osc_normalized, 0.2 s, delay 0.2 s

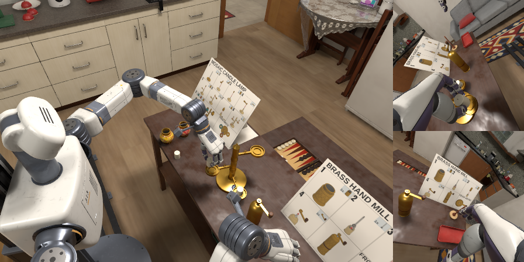R 600 -291 311, 0 0 -100, 100 0 0, 96, tips 15 -12 123, 21 106 124, 4 106 125, -13 107 122, -28 104 102. L 555 128 187, 1 0 -100, -56 83 0, 20, tips 16 -28 124, 23 -64 125, 6 -62 125, -10 -42 56, -22 -42 51. Base. Camera 360 -503 1044, 15 68 -72, 98 -21 0

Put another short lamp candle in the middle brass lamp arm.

[0.000, 0.000, 0.000, 0.000, 0.000, 0.000, -1.00, 0.000, 0.000, 0.000, 0.000, 0.000, 0.000, 0.000, 0.000, 0.000, 0.000, 0.000, 0.000, 0.000, 0.000, 0.000, 0.003, -0.003, -0.007, 0.000, 0.000, 0.000, 0.89, -0.012, 0.042, 0.018, 0.003, -0.018, 0.008, 0.001, -0.022, 0.011, 0.000, 0.000, 0.000, 0.000, 0.000, 0.000, 0.000, 0.000, 0.000]
